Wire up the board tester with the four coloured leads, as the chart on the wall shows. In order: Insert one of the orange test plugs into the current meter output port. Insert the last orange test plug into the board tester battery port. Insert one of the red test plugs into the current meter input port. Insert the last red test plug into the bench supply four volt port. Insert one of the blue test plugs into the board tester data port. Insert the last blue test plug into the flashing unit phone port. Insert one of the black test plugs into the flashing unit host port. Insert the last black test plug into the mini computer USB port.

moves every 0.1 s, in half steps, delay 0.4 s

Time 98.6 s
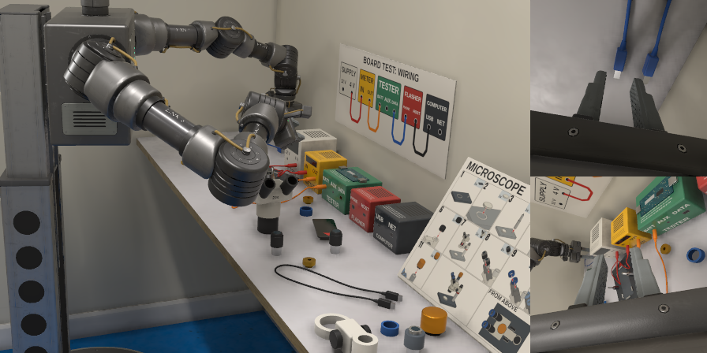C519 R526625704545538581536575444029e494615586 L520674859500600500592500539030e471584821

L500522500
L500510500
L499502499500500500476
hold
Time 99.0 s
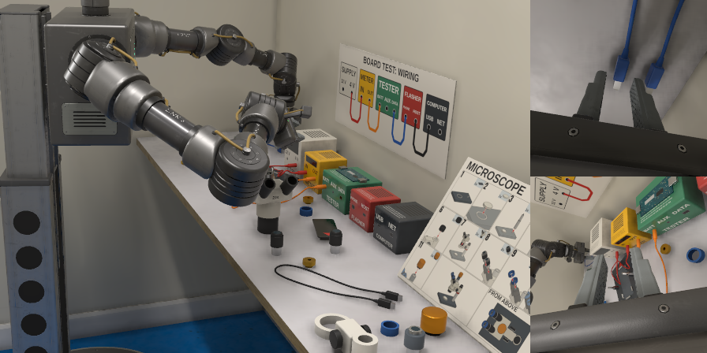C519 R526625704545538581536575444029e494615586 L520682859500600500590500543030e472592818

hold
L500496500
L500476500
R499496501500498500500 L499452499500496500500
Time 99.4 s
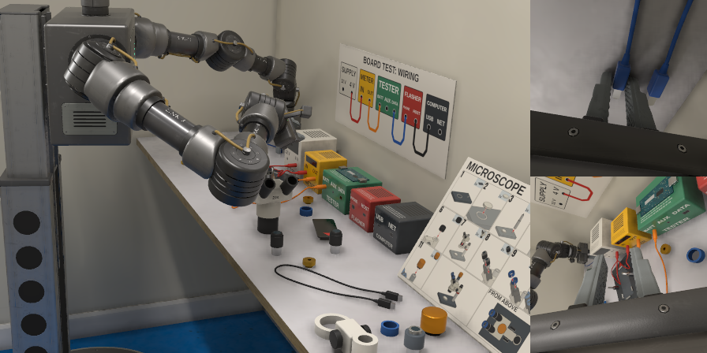C519 R526625704545538581536575444029e494615586 L520684859500600500590500543012e472593818

R486474509499488507500 L493434486497484497500
R471450520498476514500 L487424470493468496500
R464438538496470520500 L478420449487450494500
R462440552494466524500 L473418434483436493500
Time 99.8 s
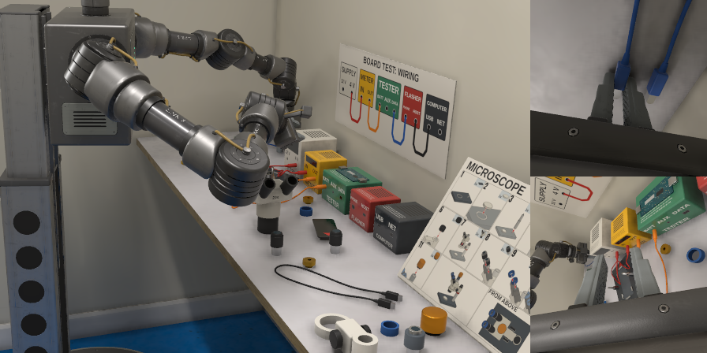C519 R526625704545538581536575444029e494615586 L520681859500600500590500543012e471588820

R463442560494464524500 L470418425481432494500
R464446562496466523500 L468424421479432497500
R464450565497468521500 L468426416477432499500
R463456566497470521500 L466426414476432500500
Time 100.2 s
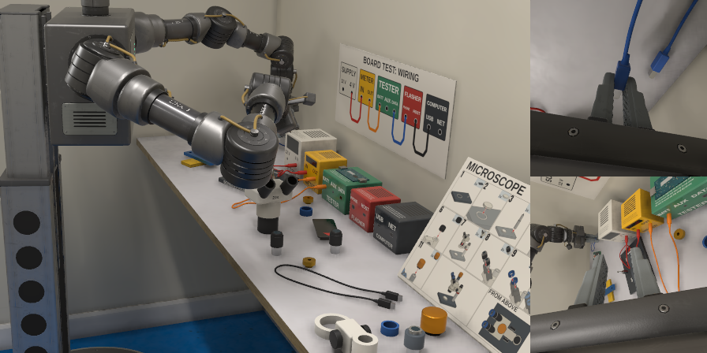C519 R521614710525544586537578450029e502601592 L517665851505600495574500567012e456572834

R463460566496470520500e523456579 L465428416475434502500e436482527
R463462569495472517500e519456584 L463430412472436505500e445480520
R463466572495474517500e512462586 L463430409472440507500
R463474572497476516500 L463430409474442509500
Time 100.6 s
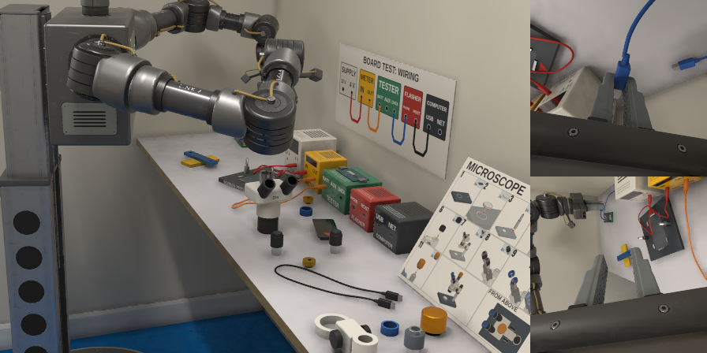C519 R513603724496548588535583456029e509591608 L510648834514598485533510594012e439568844

R463478572498478514500 L463428409474444509500
R462482573497480513500 L462428407474448509500
R461490575496482510500 L462428407474452509500
R459498576498486509500 L460426409475458510500
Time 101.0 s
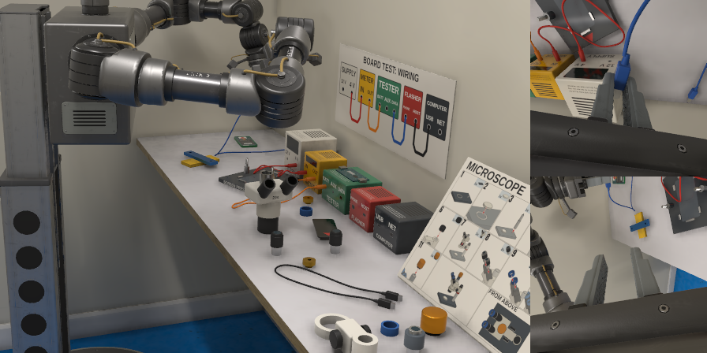C519 R504595741469549582532586461029e513582627 L502631813522594474483530594012e428565848

R462506570 L465432416478466510500
R467512562 L470438425482474508500
R472516550 L475450438490484505500
R477518538 L480462453e508468491
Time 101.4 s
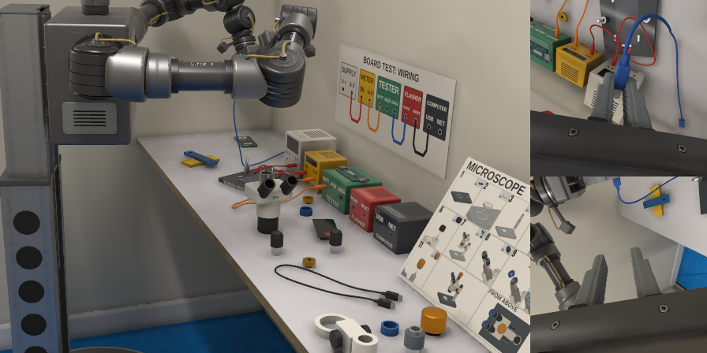C519 R495593757453547575529588463029e511578647 L494614794528590467450543575012e424562849

R488510519 L490480475e505480494
L497492492
R500500500
R500500500
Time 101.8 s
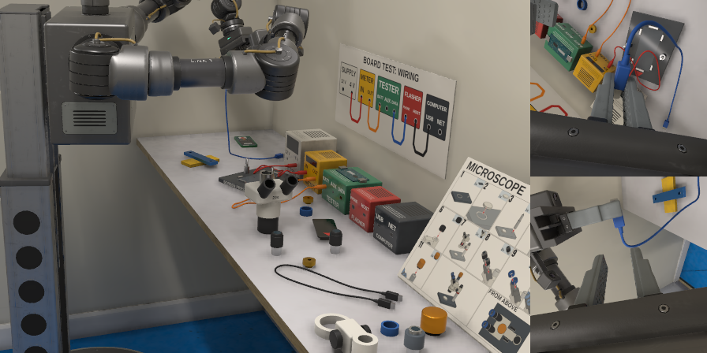C519 R489595768453547575529588463029e508579657 L489604782530588464439547564012e425556847

hold
hold
hold
hold
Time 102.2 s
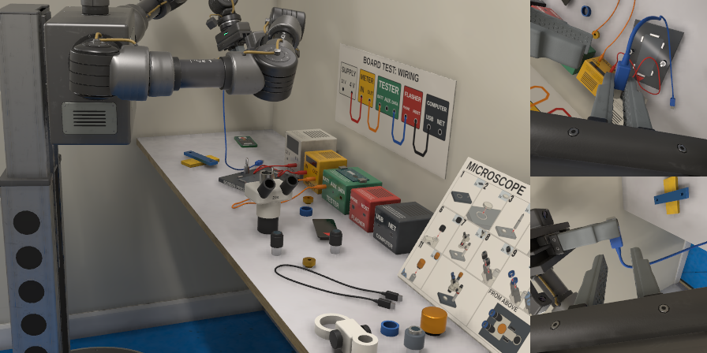C519 R488596769453547575529588463029e508580658 L488603780530588464439547564012e425555847

hold
hold
hold
hold
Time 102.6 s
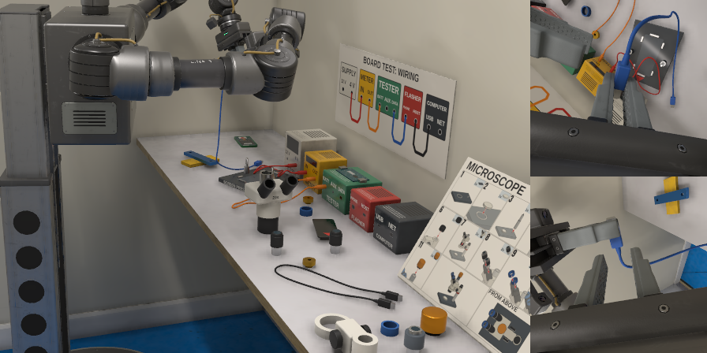C519 R488596769453547575529588463029e508580658 L488603780530588464439547564012e425555847

hold
hold
R488510516
R478522534
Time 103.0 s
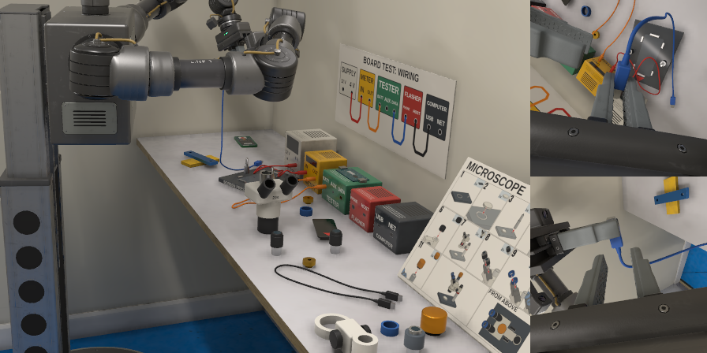C519 R488596769453547575529588463029e508580658 L488603780530588464439547564012e425555847

R474524541501498499500
R478520534e489506528
R488512519e494500513
R495504506501502501471 L500500497
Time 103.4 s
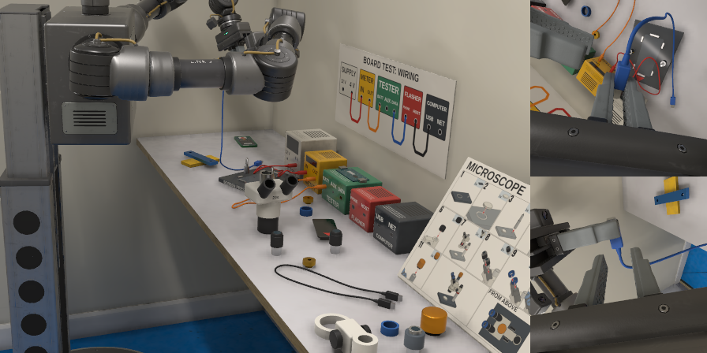C519 R486599773453547575529588463029e507581661 L488603780529588464439547564012e425555847

hold
R501500499500500500500
hold
L499500501499500501517
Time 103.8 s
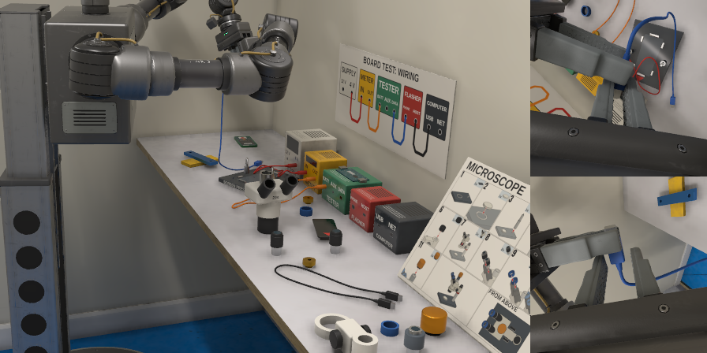C519 R483602778453547575530588464029e506582665 L488603780530588464439547564012e425556847

R500500500
L499498499
hold
hold
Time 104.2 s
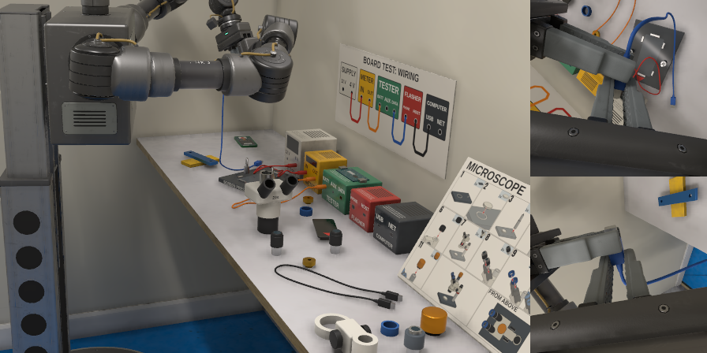C519 R483602778453546575530588464015e506582665 L488603780530588464439547564012e425556847

hold
L499496501
L492476509
L487460521501500501500e476474500
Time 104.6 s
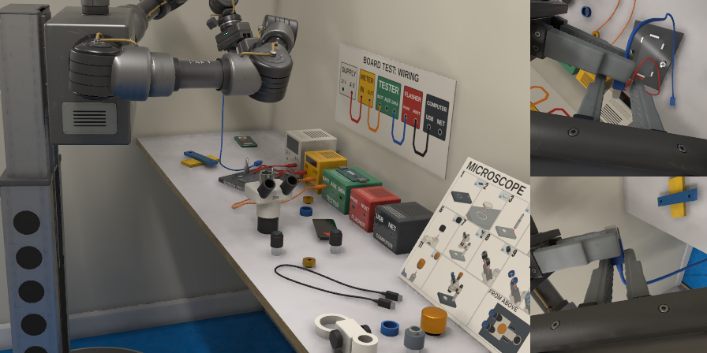C519 R483602778453547575530588464015e505582665 L488603780529588463439547564029e425556847

L490484539508494509500e481466497
R500500497 L498524557514486518500e499472492
R504506493500500497500 L510566565516482522500e508478491
R508514488498498493500 L520594565516482522500e516482490
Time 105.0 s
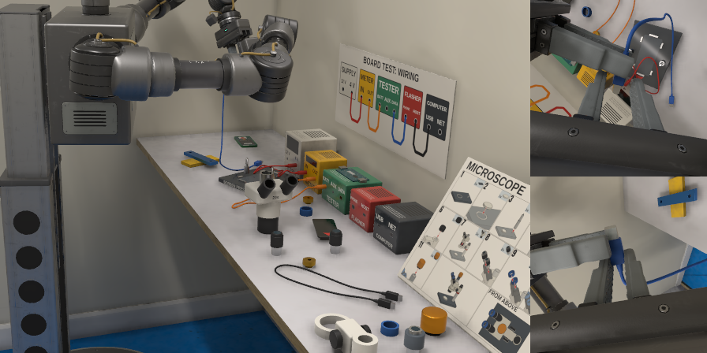C519 R483602778453546575530588464015e506582665 L487598782529589464439546564029e422553847

R510518482496496489500 L522604562515484519500e529496491
R510520480496492486500 L522606560515484516500e539512492
R511526475493490481500 L522606554515486513500
R514530472491488476500 L523608552515486513500
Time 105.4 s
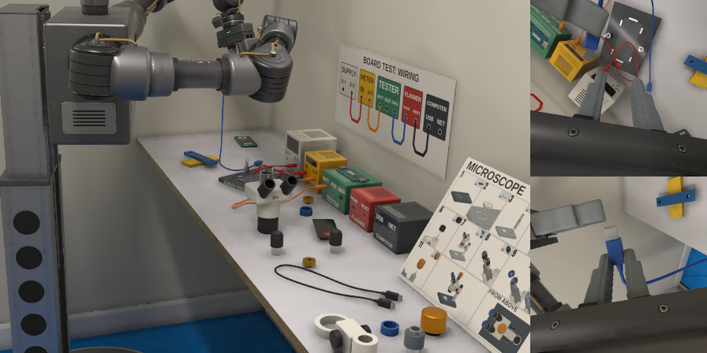C519 R483603777454548575532587464015e506582664 L488610795519595475426530560029e423548845

R515530468490486472500 L524610551513486512500
R516532466490484469500 L526610549512488511500
R518536462488480465500 L524612548513488509500
R519538461487478467500 L523610544513490509500
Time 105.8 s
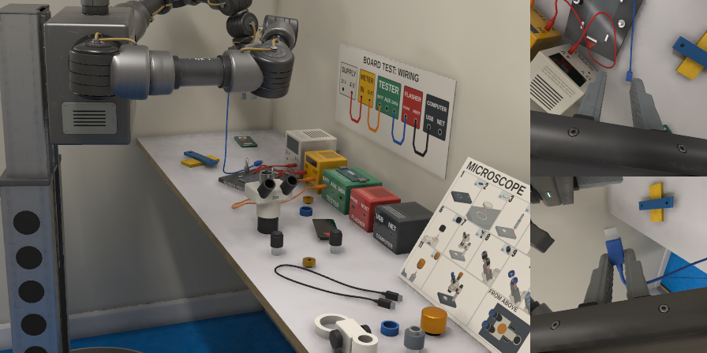C519 R486608772456557569546580463015e507578662 L493633808509599487417515554029e433552844

R520538462487478470500 L522602538510492506500e544560486
R519538463488482474500 L520592531506494502500
R516534466492488482500 L516576522503496500500
R514528469495492490500 L509556514
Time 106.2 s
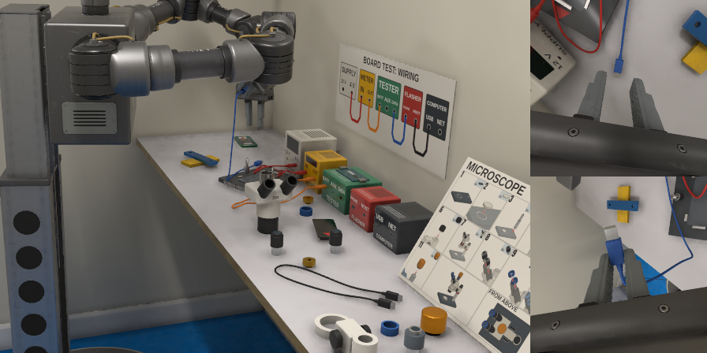C519 R490617763464574556572561466015e507570662 L498659820500600497412501547029e445562840

R507516480 L504530504
hold
hold
L500500500500500500500
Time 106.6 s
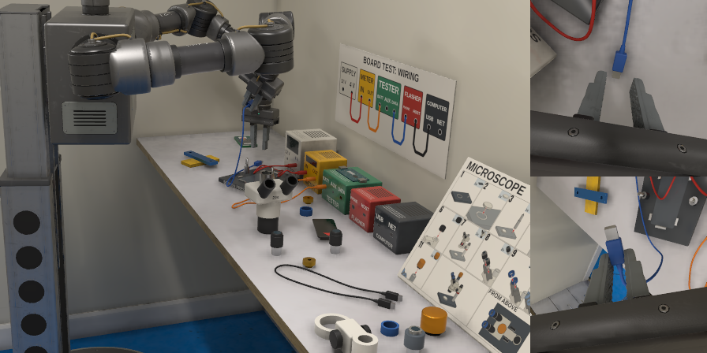C519 R494624756468581550581550470015e507567660 L501674824500600499411500545029e451572838

L500500500
L500502500500500500495
L500520500500498500500
L500538500
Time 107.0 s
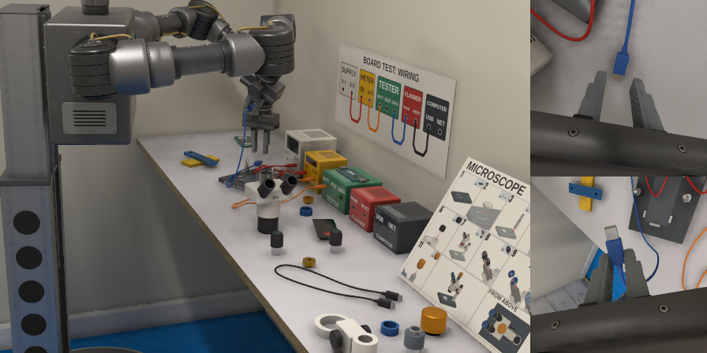C519 R494624756468581549581550470015e507568660 L501674824500600499411500545029e451573838

L499544501500498500500
L499538501
L500522500
L501508499501500499476
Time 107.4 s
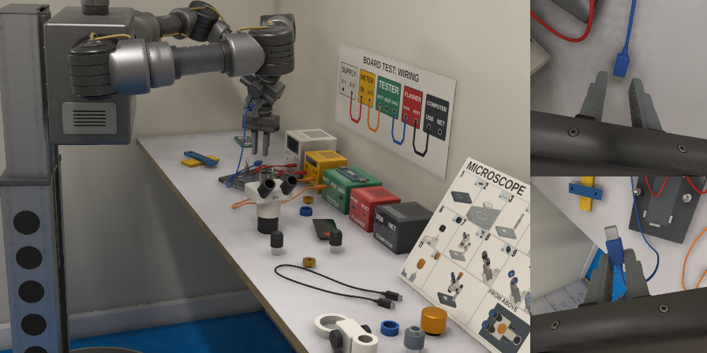C519 R494624756468581549581550470015e507568660 L501679824500600499410500544024e452576838

hold
hold
hold
L499496499
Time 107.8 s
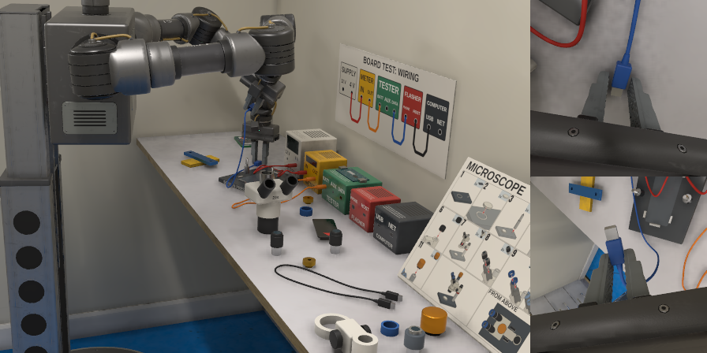C519 R494624756468581549581550470015e507568660 L501684824500600500410500543016e453579837

L499476499
L500452497499500499500
L502434489488502492500
L506428476476506484500
R501500499 L509430460462510474500e423484539
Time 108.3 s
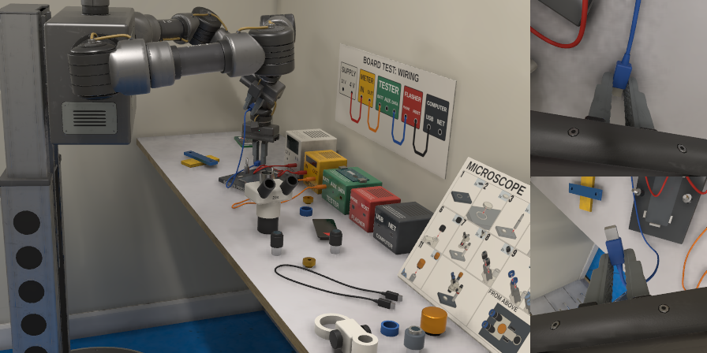C519 R494624756468581549581551470015e507568660 L501683824500600500410500543015e452578837

R505504497499502499500 L512432447450514466500e410498541
R516514490494506498500 L516434439445514459500e406512537
R529522483489510498500 L517438435446512458500
R545530470483518495500 L518442431448512456500
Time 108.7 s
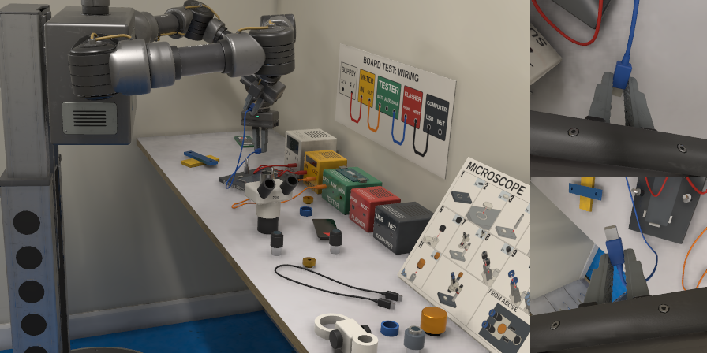C519 R494624756468581550581551470015e507568660 L502669820509599488412513545015e441572844

R560536462477526493500 L518444431448512454500
R572540452468536491500e492478515 L520446432449510452500
R582542447464546487500e490476520 L520446432450508453500
R587542444463552481500 L520450432455506455500
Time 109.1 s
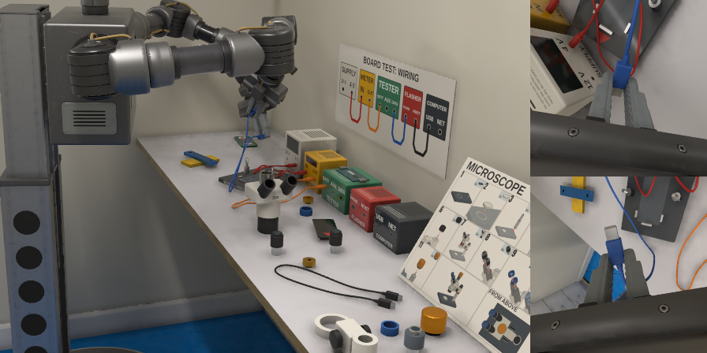C519 R499628753472584546579547462015e507567660 L506656807532581451426554540015e423576850

R587546444465554477500 L521454434458504457500
R587556444467552477500 L524458431458502460500
R582568450475546477500 L526462432459502461500
R567578460483530483500 L527468433465500467500
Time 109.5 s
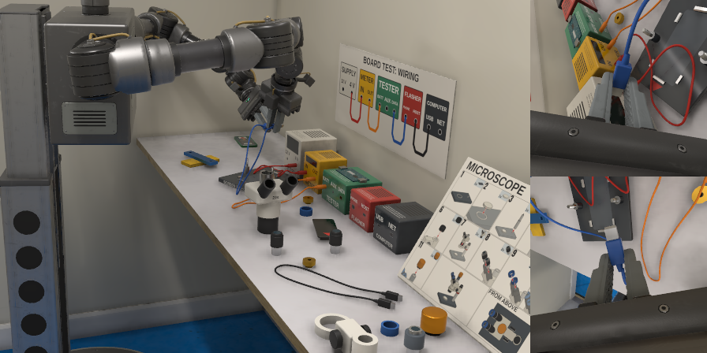C519 R517638741494596528564525427015e506564663 L511643791551539423457589516015e417583851

R547580474492514491500 L526478440474498475500
R526568488 L523486453486500485500e543532479
R513550498 L517494469494500495500
R504530501 L509496484
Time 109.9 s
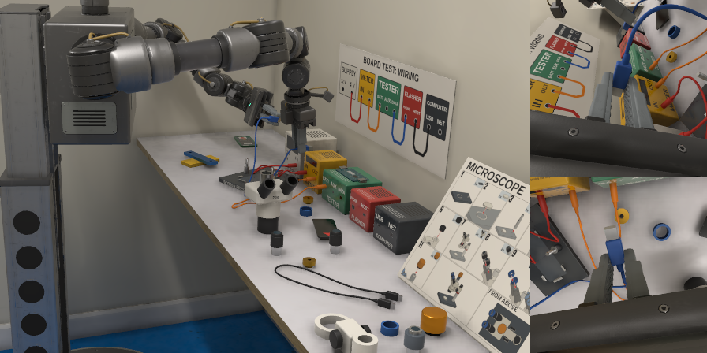C519 R534652731515599508538502408015e503570670 L516634777555502417483598491015e425594848

R499514501 L502500491
hold
hold
hold
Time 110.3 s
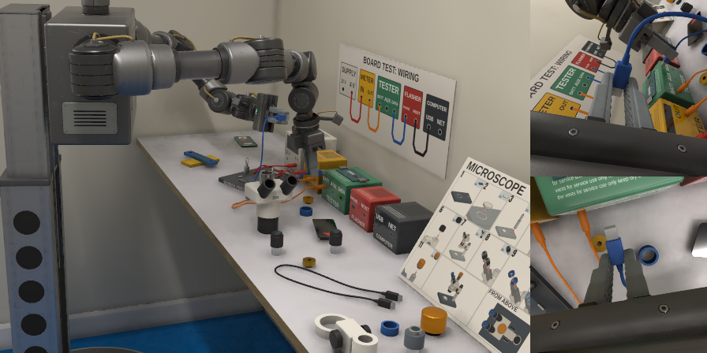C519 R539663729516598506536500407015e502578672 L520632770555492417490598484015e431599845

hold
R512518481
R524538460
R530548451e515524468
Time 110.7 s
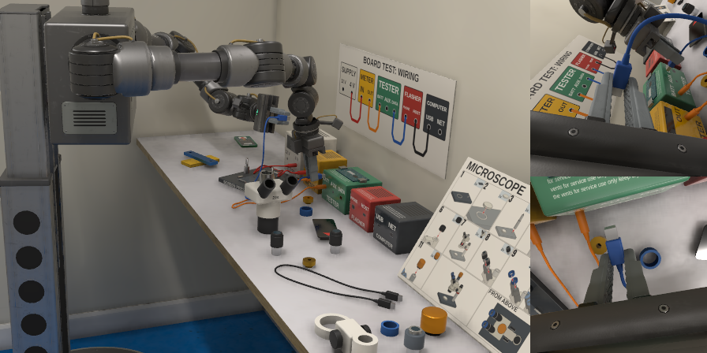C519 R538664729516598506537500407015e502578672 L520632769555492417489598484015e431599845

R530542454e512520471
R522532466e509516481
R517520481
R514508493
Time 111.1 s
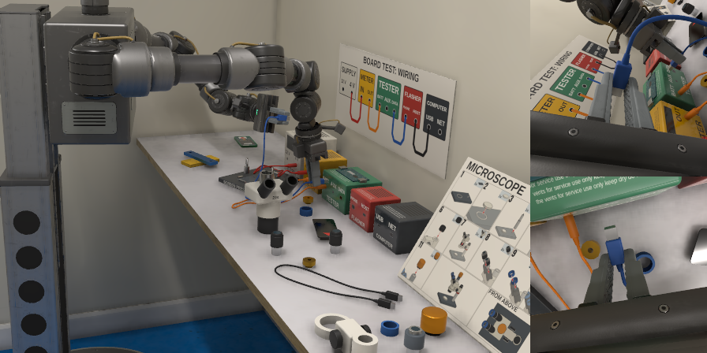C519 R542669724516598506537500407015e504582668 L520632769555492417489598484015e431599845

R513504498
R513502503
R513500506
R516500509
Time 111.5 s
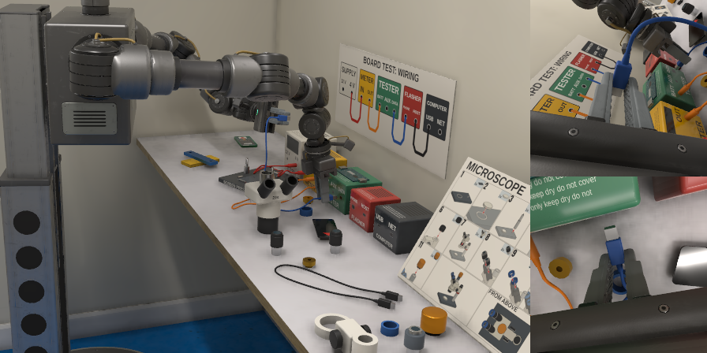C519 R547675718516598507537500407015e505584665 L520632769555492417489598484015e431599845

R519500506
R514500505
R509500502500500500500
hold
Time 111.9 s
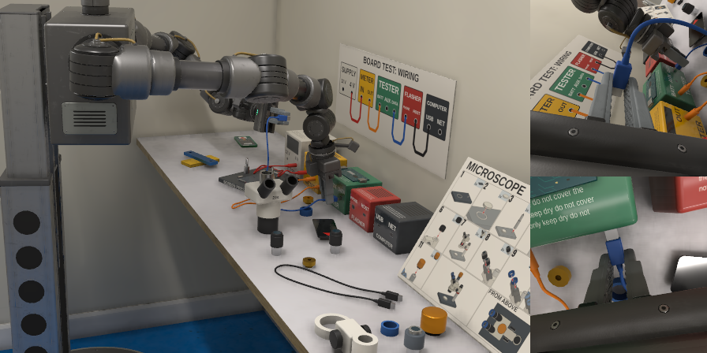C519 R550676719516599506537500407015e503586669 L520632769555492417489598484015e431599845

hold
R517502507
R526502510
R522502509
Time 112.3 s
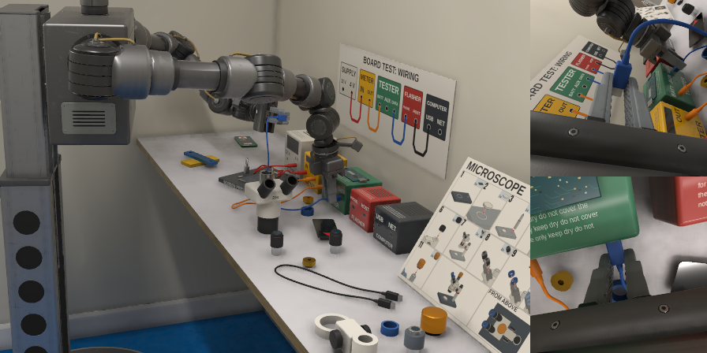C519 R551675719515599506537500407015e502586672 L520632769555492417490598484015e431599845

hold
hold
hold
R507504501
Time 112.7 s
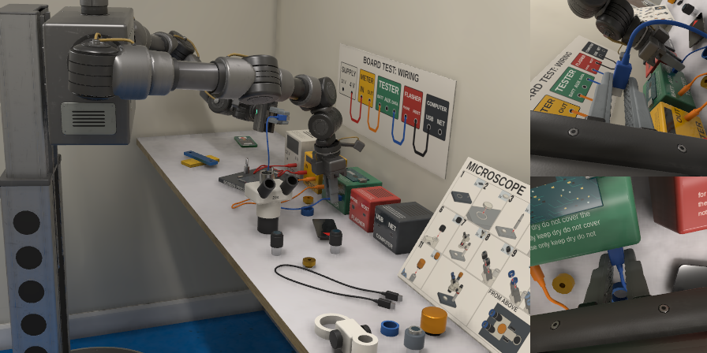C519 R552675719514599506537500407015e499588676 L519632769555492417490598484015e431599845

R499502499
hold
R497500500
hold
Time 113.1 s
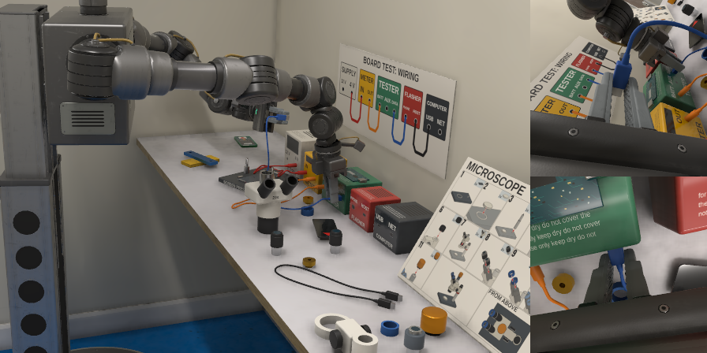C519 R552675719515599505537500407015e500588675 L519632769555492417490598484015e431599845

R499500499 L500500500
hold
hold
R500500500
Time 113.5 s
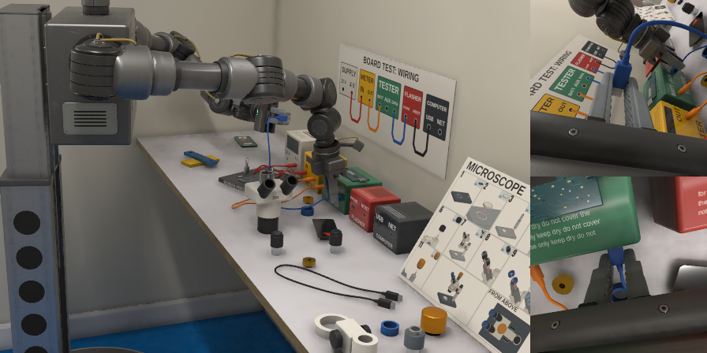C519 R552676719516599506537500407015e502587672 L520632769555492417489598484015e431599845

R501500501500500500514
hold
hold
hold
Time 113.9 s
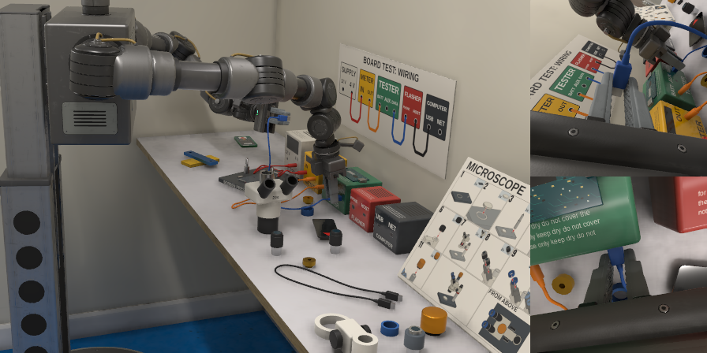C519 R552676719516598506537500407015e502587672 L520632769555492417489598484015e431599845

R497496497
R483476493
R467452489503502503500
R462434498518502510500 L499498499
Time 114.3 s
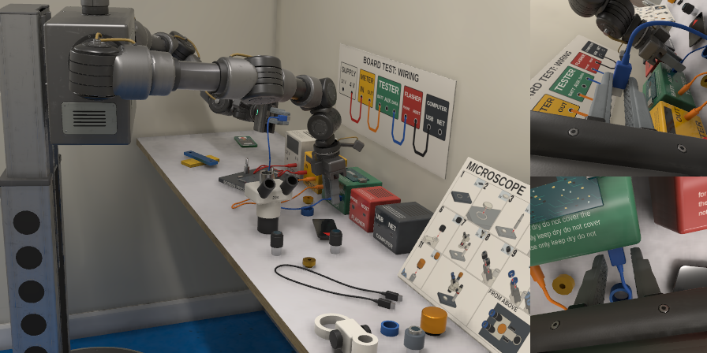C519 R552676720516598506537500407029e502587672 L520632769555492417489598484015e431599845

R461424511535500518500
R461424529553500525500
R459428544562500533500
R456432552566500537500e513536407
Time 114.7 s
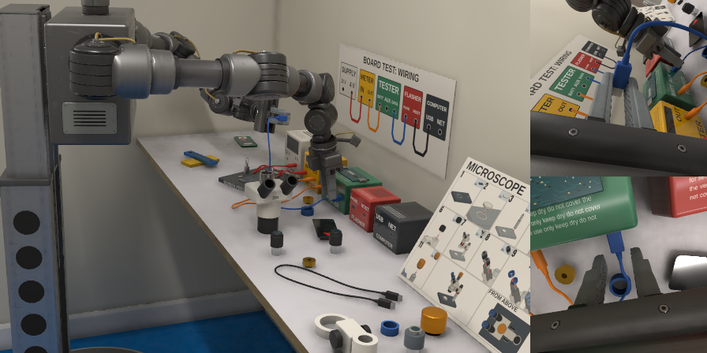C519 R547669719515599509536503407029e507580661 L520632769555492417489598484015e431599845

R457438558565498539500
R458440562566496540500
R459444565565496541500
R459446565565496541500
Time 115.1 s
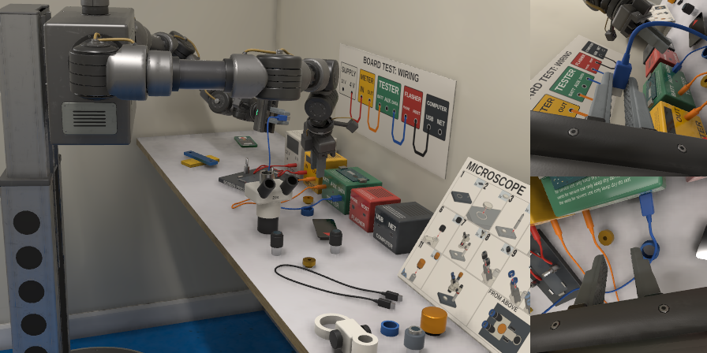C519 R538651727493586550529550418029e512582639 L520632769555492417489598484015e431599845

R459448568562494542500
R460454569556494539500
R463462569549494532500
R468476563531496519500
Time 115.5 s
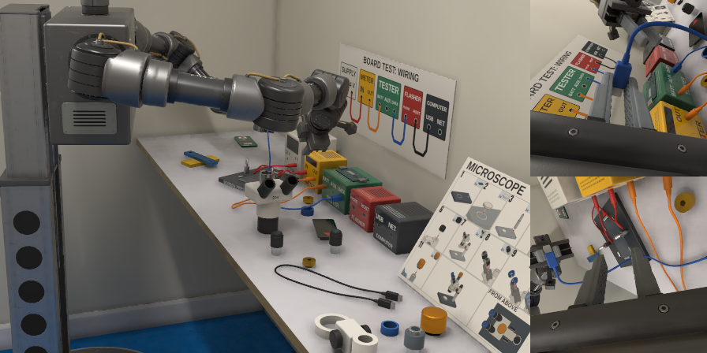C519 R530640739473555579514583447029e510598632 L520632769555493417489598484015e431599845

R472488553513498509500
R483494531
hold
hold
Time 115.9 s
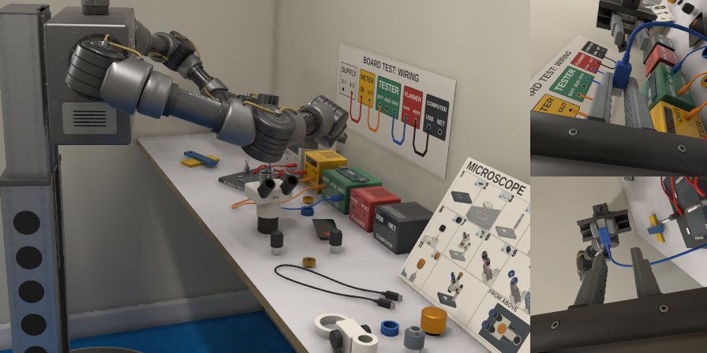C519 R522631753460514591492598481029e505612642 L520632769555492417489598484015e431599845

hold
R490504520
R480506541
R476506548
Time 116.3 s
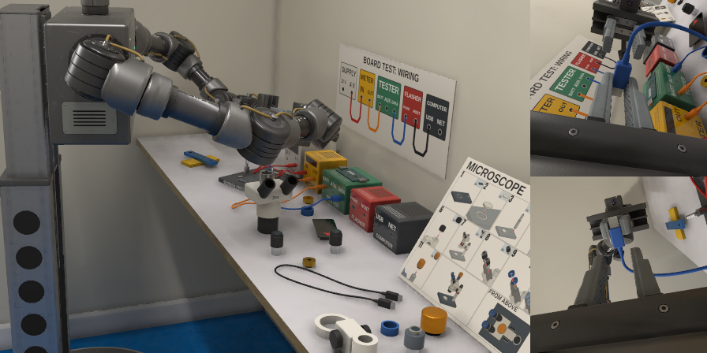C519 R519630759460510591489598484029e504613645 L520632769555492417489598484015e431599845

R484504539
R490502523
R496500507500500500471
hold
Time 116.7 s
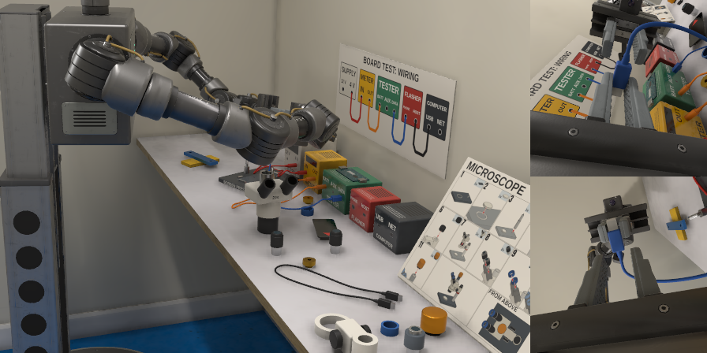C519 R516631764460510591489598484029e503613651 L520632769555492417489598484015e431599845

L500500500
hold
hold
hold
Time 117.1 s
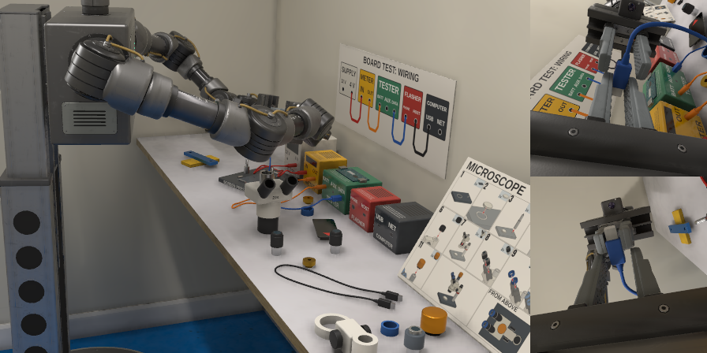C519 R514632768460510591489598484019e502613654 L520632769555492417489598484015e431599845

L500500500500500500514
hold
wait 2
R500500500 L497500503
L484500521
